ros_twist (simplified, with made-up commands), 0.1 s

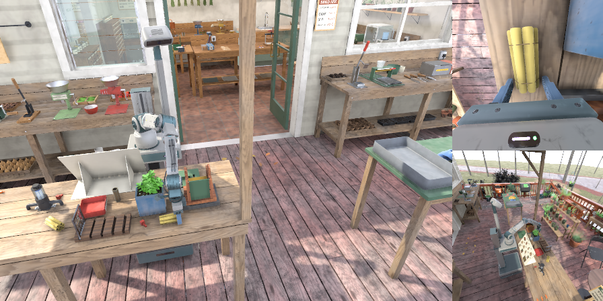R 700 167 18, 0 -1 -100, -100 -7 0, 61. Base. Camera 1790 224 1034, -85 16 -51, 20 98 -3

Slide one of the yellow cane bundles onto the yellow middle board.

twist: {linear: {x: 0.000, y: 0.001, z: -0.005}, angular: {x: 0.00, y: 0.00, z: 0.00}}
gripper: {position: 0.005}
cmd_vel: {linear: {x: 0.000, y: 0.000}, angular: {z: 0.00}}
